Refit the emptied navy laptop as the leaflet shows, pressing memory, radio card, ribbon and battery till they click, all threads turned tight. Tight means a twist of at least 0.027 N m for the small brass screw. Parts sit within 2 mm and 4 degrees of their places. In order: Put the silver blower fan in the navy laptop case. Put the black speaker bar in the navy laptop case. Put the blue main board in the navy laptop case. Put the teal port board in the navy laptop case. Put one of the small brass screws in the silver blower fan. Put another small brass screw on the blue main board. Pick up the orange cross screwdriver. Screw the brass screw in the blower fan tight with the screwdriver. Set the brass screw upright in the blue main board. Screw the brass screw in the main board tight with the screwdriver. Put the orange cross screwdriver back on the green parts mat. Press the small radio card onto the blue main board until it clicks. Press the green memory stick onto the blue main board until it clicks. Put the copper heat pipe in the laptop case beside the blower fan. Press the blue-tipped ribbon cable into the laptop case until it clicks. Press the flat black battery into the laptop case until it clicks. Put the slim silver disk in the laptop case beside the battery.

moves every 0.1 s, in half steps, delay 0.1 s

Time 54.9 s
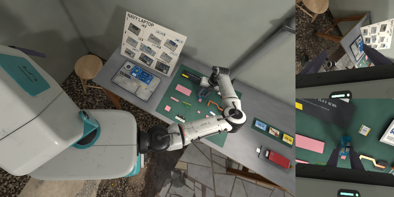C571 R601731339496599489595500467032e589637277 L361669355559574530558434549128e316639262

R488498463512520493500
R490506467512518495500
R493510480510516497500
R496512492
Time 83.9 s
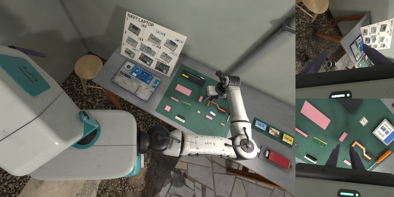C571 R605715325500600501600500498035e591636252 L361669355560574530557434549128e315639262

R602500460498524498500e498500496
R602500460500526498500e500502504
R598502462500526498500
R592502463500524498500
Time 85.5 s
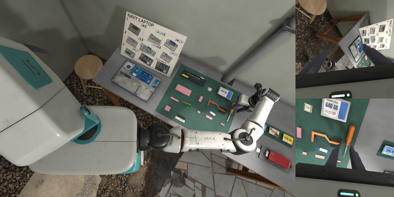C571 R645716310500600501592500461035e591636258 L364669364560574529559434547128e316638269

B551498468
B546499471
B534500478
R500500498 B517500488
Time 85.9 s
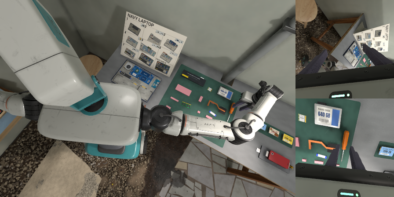C571 R651716313500600500588500453035e592636266 L376670394563575522563434541128e319639304

R500500498 L498498494
hold
hold
R500500502
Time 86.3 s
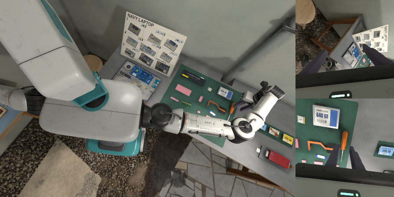C571 R652716313500600500588500452035e593636268 L378669396563574522564434540128e320639311

hold
hold
R500504500
R498526502
R496548502
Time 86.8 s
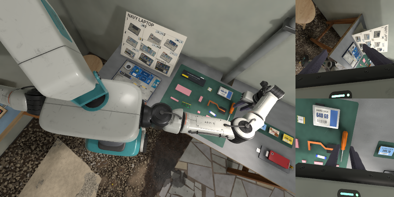C571 R652717313500600500588500452035e593636268 L378669396563574522564434540128e320638310

R496556502
R496552502
R496538502
R500524500
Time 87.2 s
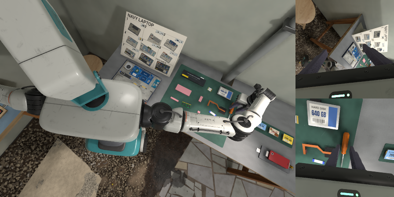C571 R651729314500600500588500452035e593637271 L378669396563574522564434540128e320639310

R500516500
R500510502
hold
R500500500
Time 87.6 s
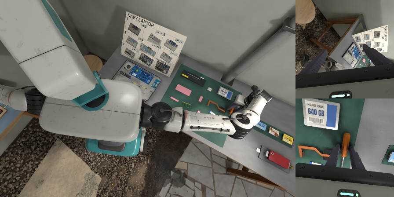C571 R651732314500600500588500452035e593637273 L378669396563574522564434540128e320639310

R500500498500500500476
hold
R500500500
hold
hold
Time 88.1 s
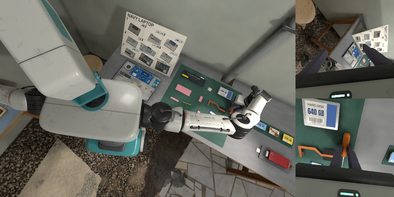C571 R651732314500600500588500452020e593637273 L378669396563574522564434540128e320639310

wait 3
R500490500 L508502496500504500460
R500478500 L519502491502506500460
R498454500500492504500 L527502490502508500460
R492430504502484508500 L529504488502508500460
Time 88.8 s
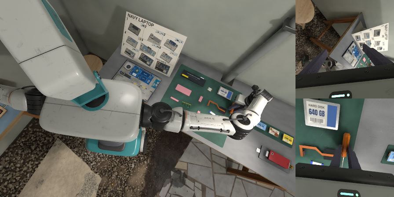C571 R651729314500600500588500452020e593637272 L380670395564574521565434539118e320639311

R469418508501478510500 L533504488502508500460
R447416515501474510500 L535504486500508500464
R425430522503470512500 L539504486500508500500
R408450527503470512500e494502466 L539506486502508500500
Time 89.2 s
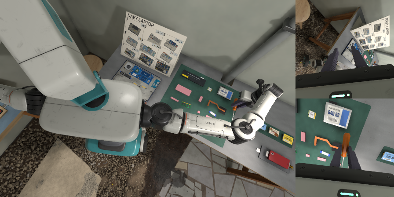C571 R644713316494600501594506466020e592636266 L387670393565574518567434534042e321641312

R396468530503470514500e494504470 L541506486502508500500
R392480532505470514500e493504476 L539504484502508500500
R390490534507470514500e495502482 L539504484502508498500
R388496534507470514500e495502486 L539506486502508498500
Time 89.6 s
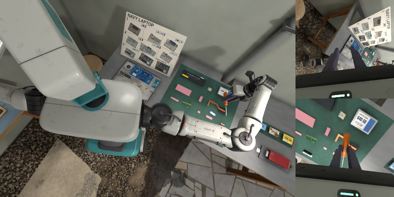C571 R620704323484599502598516492020e590636257 L397672389565574514569434528042e322645315

R388498534507470514500e494502492 L539506486502508500500
R388500534507470514500e498504498 L539504486500508500500
R388502534509472515500e500504502 L539504484500508498500
R388502534509472515500e502504506 L539506484502508498500
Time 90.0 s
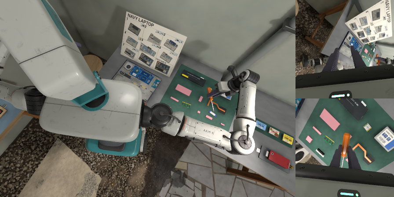C571 R599703329476597502597523512020e590636256 L404673386566574511571433524042e323648318

R388500534511472513500 L539506484502508500500
R388500534511472513500 L539504486502510500500
R390500532511472513500 L539504486502508500500
R390498532513472513500 L539504486502508498500
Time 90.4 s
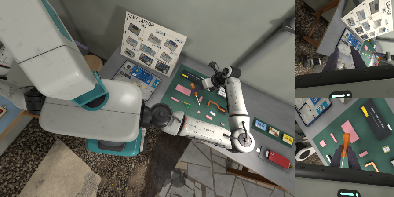C571 R575703336468595504589529535020e590637259 L413674383567574508572433518042e325652322

R390498532513472513500 L539504484502508498500
R392498532513472513500 L539504484502508498500
R392498534513472513500 L539506486502508498500
R392498534515474513500 L539504486500508498500
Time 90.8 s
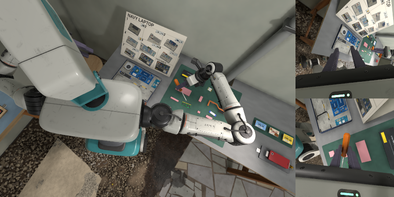C571 R548703344458590504575532558020e593636269 L423675379568573505572432512042e329656327

R392498532517474511500 L539504486502508500500
R392498532517474511500 L539506484502508500500
R392498532517474511500 L539506486502508498500
R392498534517474511500e498500576 L539508486502508498500
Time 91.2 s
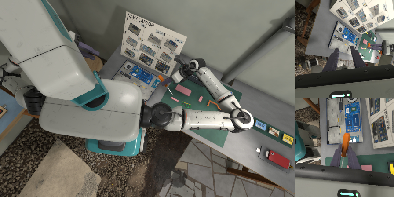C571 R527703350451587505561530574020e594636279 L430676376568573502573432508042e332659331

R392496534517476511500 L539510486502508498500
R394498532519476511500e487500583 L539514486500508498500
R394498534519476511500e481500587 L535516490500508498500
R394496534521476511500 L533514492502508498500
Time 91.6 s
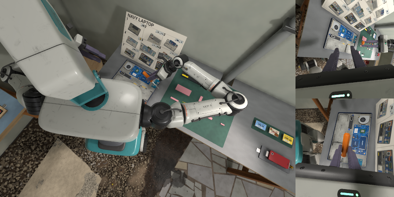C571 R503702357443582506543524587020e592637298 L439679373569572498572431502042e337663336

R394496534521478511500 L528514494502508498500
R394496534521478511500 L527516492502508498500
R402498532521478511500 L522516493502506498500
R412498529521480511500e458510566 L518516495502506498500
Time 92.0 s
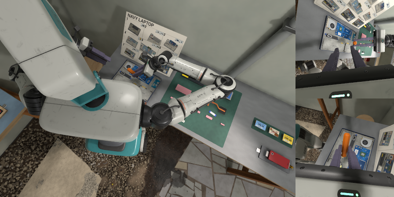C571 R480702364435576507524512596020e584639317 L446682372570571495571430497042e341667339

R431498524518486509500e465506550 L518516497502506498500
R451498519512490505500e472510536 L516514497502506498500
R475498511506496502500e487504517 L510508497
R494500504e498498504
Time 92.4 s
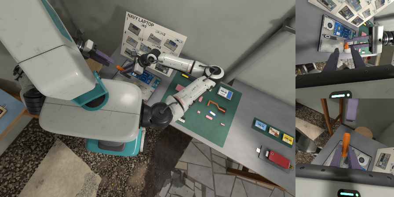C571 R463701369430571507511501599020e576641330 L450686371571570492570429492042e344670340

Re502498498 L500500500
hold
hold
L514518499
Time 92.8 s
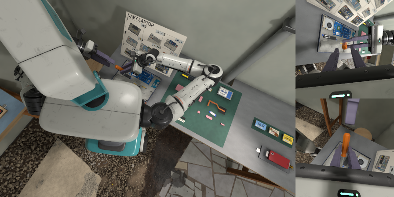C571 R463701369430571508512500599020e576641330 L450686371571570492570429492042e344670340

L528532496498500502500
L536536494
L536536496
L532532496
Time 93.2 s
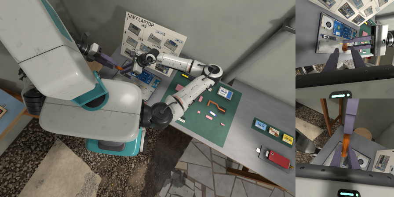C571 R463701369430571508512501599020e576641330 L456692370570571491571429493042e349674342

L524526497
L514514499
hold
L500500500
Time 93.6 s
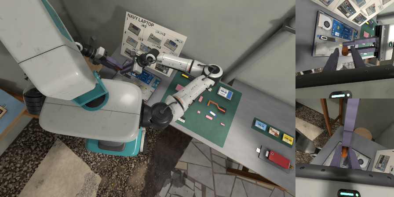C571 R463701369430571508512501599020e576641330 L461697369570571491571429493042e351676343

L500500500500500500468
hold
hold
hold
hold
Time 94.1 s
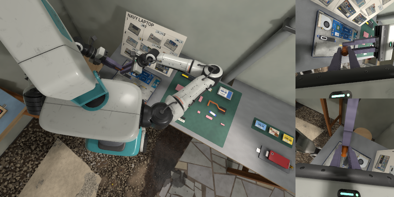C571 R463701369430571508512501599020e576641330 L461697369570571491570429493021e351676343

hold
hold
hold
R500500500500500500524
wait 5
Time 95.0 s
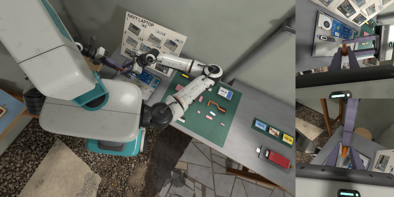C571 R463701369430571508512501599044e576641330 L461697369570571491571429493020e351676343

hold
hold
R514486499
R538464496
R565452492
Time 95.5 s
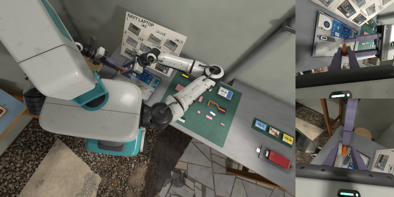C571 R467698369430571508512501599044e579639326 L461697369570571491570429493020e351676343

R583456489
R595470489 L500500508494492508500
R601486488500498500500 L503498520483476523500
R603496488 L506494530474464535500
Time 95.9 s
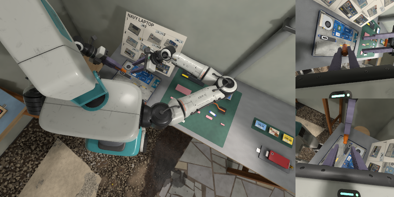C571 R487691366430571508512500599044e588638309 L461697371565575492576435503020e354675347

R605500488 L508492537474458539500
R605500488 L508492543476456539500
R603502488 L507490544480454537500
R603502488 L508490543484452537500
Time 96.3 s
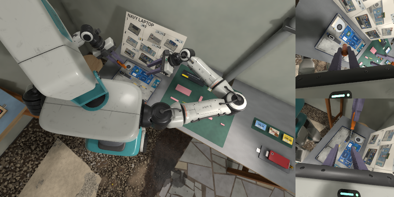C571 R507691364429570508511500599044e592638296 L462695379546589494584459536020e366669357

R601502488 L506490538486450537500
R591500489 L506492536490448535500e568440538
R577500490 L504496530492448536500e554422533
R552502493 L499502524496450534500e545418525
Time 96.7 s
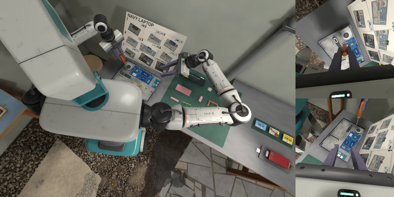C571 R528691362429570508511500599044e594637284 L464693387520598497571487569020e382657367

R524500497 L495510518500450532500e547432517
L495512510503462524500e538464508
L498506504501482510500
hold
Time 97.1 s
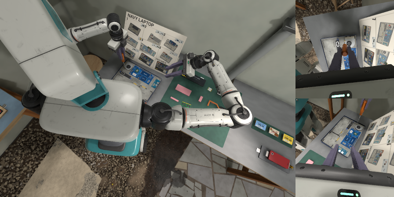C571 R533691361429570508511500599044e594637282 L463695390500600500548500588020e392644371

hold
L500500498
L502504498500500500500
L502514498500498500500
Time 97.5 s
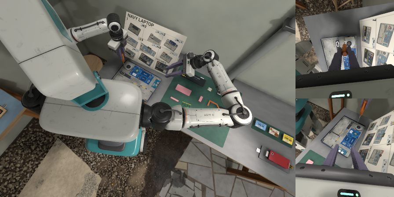C571 R533691361430571508511500599044e594637282 L463695390500600500547500588020e392644371

L502518498
L498516500
L496512502
L498510500
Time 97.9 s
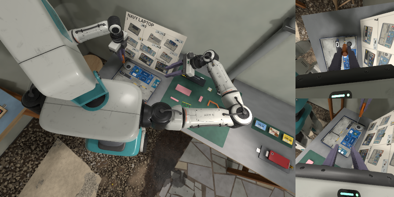C571 R533691361430571508511500599044e594637282 L463699390500600500546500589020e392645371

L498508500
L500508500
hold
hold
L500508500500550500500
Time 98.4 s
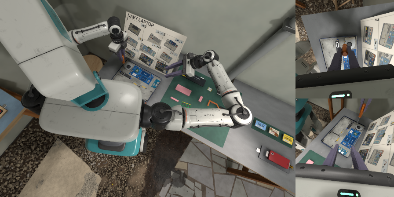C571 R533691361430571508511500599044e594637282 L463699390500600500546500589020e392646371

L500508500500600500500
L500508502500616500500e500488502
L502508502500618500500
L502508502500620500500
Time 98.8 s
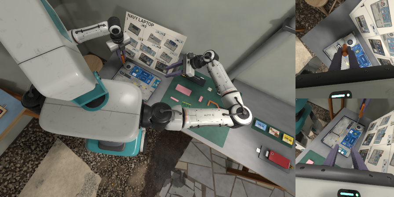C571 R533691361430571508511500599044e594637282 L463699390500600500592500538020e391644371

L502508500500620500500
L502508500500620500500
L502508500500620500500
L502508500500618498500e494494500
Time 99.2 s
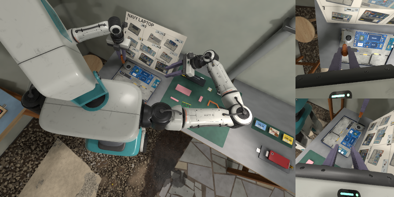C571 R533691361430571508511500599044e594637282 L463699390499600500592501462020e392643371

L502508498500618498500e492494500
L502508498500620498500e498494502
Re500504500 L502508498498620500500e498498502
L502508498498620500500e498500500
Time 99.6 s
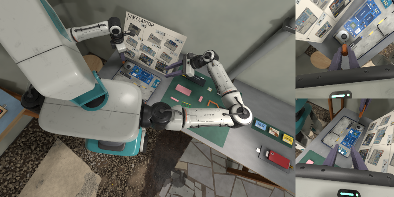C571 R533691361430571508511500599044e594637282 L463699390499600501517501401020e391641371

L502508498498620498500e496498500
L500508498498620498500
L500508498498620500500
L500508496498620500500
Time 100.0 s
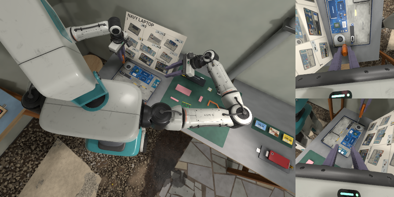C571 R533691361430571508511500599044e594637282 L463699390500600501442501418020e391640371

L500508498498620500500
L500508498498620500500e496496500
L498508498498620500500e494494500
L498508498498620500500e496500500
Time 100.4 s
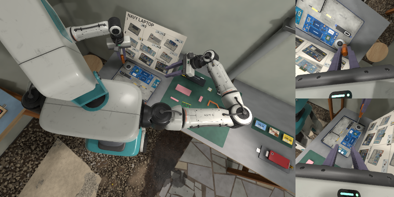C571 R533691361430571508511500599044e594637282 L463699390500600501400500506020e390639371

L498506498498610500500e498502500
L500502498498570500500
L500498498498518500500
L500496498498456500500
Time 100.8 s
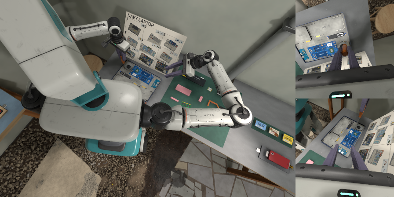C571 R533691361430571508511500599044e594637282 L463699390500600501422500563020e390639371

L502498498498406500500
L502500500500386500500e502502500
L500500500500382500500
L500498500500382500500
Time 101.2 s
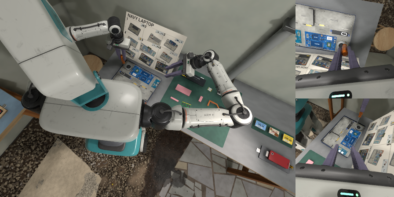C571 R533691361430571508511500599044e594636282 L463699390500600500400500500020e390640371

L500500500500382500500e500500500
L502500502500382502500
L502500502500382502500
L500500502500382500500e502502500
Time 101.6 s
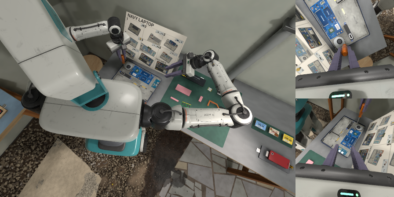C571 R533691361430571508511500599044e594637282 L463699390500600500429500429020e391640371

L500500502500382500500
L500498502500382500500
L500500500500382500500
L500500500500382500500e500500500
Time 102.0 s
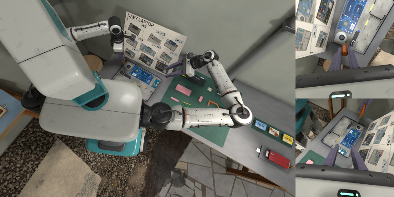C571 R533691361430571508511500599044e594637282 L463699390500600500511500401020e391641371

L498500500500382500500
L498500500500382500500
L498502500500382500500
L500500500500382500500e502502500
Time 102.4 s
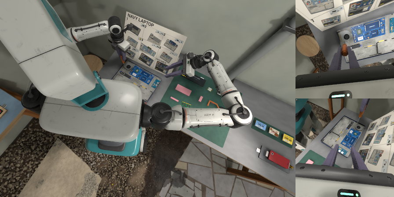C571 R533691361430571508511500599044e594637282 L463699390500600500590500456020e391643371

L500500500500382500500
L500498500500382500500
L498500500500382500500
L498500500500382500500e498504500
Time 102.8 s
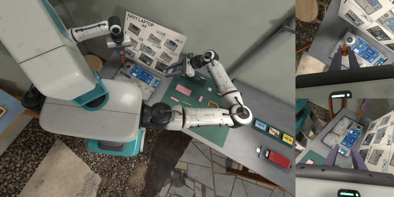C571 R533691361430571508511500599044e594637282 L463699390499600500595501532020e392643371

L500502498500390500500
L500504500500430500500
L500508500
L500508500
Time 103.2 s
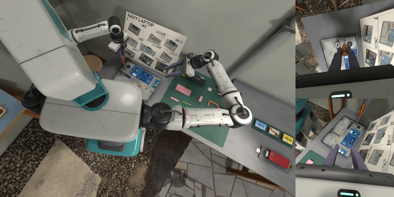C571 R533691361430571508511500599044e594637282 L463699390500600499548501588020e392645371

hold
hold
L500508502500550500500
L500508502500600498500
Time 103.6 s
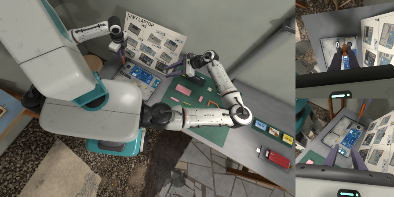C571 R533691361430571508511500599044e594637282 L463699390499600499558501581020e392645371

L500508502500618498500e494494500
L502508502502620500500e496492500
L502508502502622500500e496494500
L504508502500622498500e496498500
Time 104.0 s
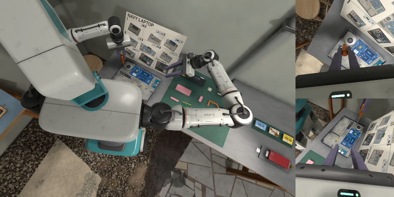C571 R533691361430571508511500599044e594636282 L463699390499600500600501506020e392643371

L502508502500620498500e500496502
L504508500500620498500e496498500
L504508500500622498500e496498500
L502508498500622498500e494498500
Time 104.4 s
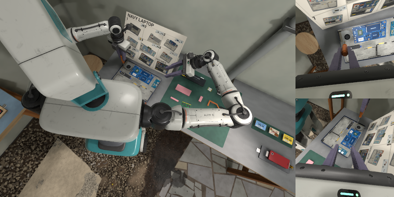C571 R533690361430571508511500599044e594637282 L463699391500600500575500434020e392642371

L500508500500620500500e496498500
R500500502 L500508500500620500500e496498500
L500508500500620500500e496498500
L500508500500620500500e496496500
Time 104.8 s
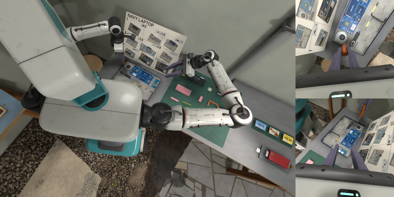C571 R533691361430571508511500599044e594637282 L463700390500600500495500400020e391640371

L500508500500620500500
L500508500500620498500
L500508500500622498500
L500508500500622498500
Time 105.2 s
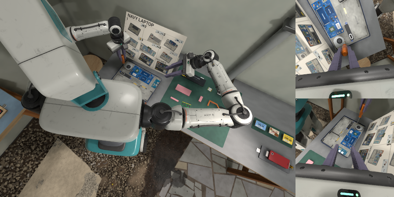C571 R533691361430571508511500599044e594637282 L463700390500600500413500451020e391640371

L500508500500620500500
L500508500500620500500e496496500
L500508500500620498500e494496500
L500506500500612498500e494500500
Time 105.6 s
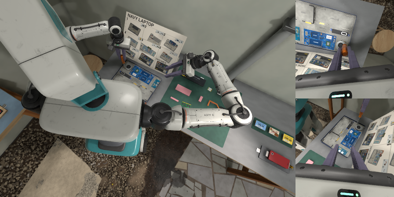C571 R533691361430571508511500599044e594637282 L463700390500600500404500527020e391639372

L500502500500572500500
L502498500498518500500
L502496500498456500500
L500496500500408500500
